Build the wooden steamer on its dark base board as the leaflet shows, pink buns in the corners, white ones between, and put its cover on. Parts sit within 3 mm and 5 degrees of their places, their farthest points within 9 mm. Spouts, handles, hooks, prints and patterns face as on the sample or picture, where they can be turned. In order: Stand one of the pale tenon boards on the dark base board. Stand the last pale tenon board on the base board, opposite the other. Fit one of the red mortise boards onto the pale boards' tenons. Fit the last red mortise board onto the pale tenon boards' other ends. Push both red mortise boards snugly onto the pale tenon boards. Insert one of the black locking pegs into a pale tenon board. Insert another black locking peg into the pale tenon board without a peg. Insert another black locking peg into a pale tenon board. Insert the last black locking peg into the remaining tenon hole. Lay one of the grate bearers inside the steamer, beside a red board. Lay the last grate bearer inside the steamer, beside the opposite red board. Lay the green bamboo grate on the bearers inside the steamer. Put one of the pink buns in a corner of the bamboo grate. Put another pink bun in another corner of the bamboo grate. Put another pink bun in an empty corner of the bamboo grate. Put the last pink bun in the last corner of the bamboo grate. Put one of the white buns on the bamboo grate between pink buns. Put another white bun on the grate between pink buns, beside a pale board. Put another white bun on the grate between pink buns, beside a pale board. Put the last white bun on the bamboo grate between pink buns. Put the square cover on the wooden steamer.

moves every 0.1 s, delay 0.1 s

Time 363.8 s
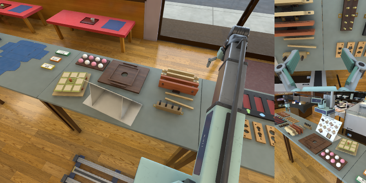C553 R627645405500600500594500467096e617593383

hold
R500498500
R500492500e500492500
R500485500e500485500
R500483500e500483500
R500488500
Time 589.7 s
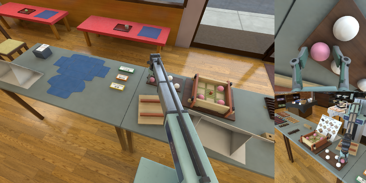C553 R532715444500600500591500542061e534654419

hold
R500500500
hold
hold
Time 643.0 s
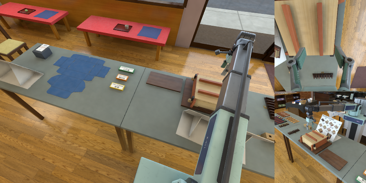C553 R647659413499600499534502594070e635605393

done
